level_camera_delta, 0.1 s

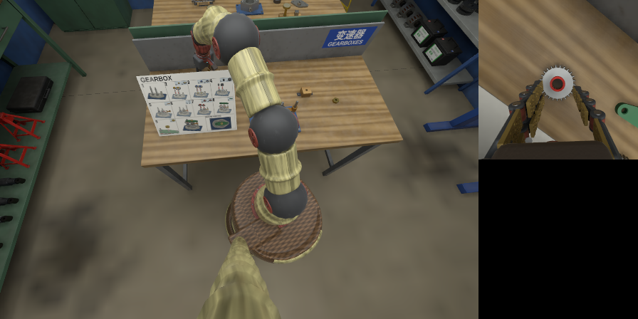R -189 763 777, -12 98 13, 70 -1 72, 50. Camera 841, 0 93 36, 100 0 0

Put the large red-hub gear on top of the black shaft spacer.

R498506501
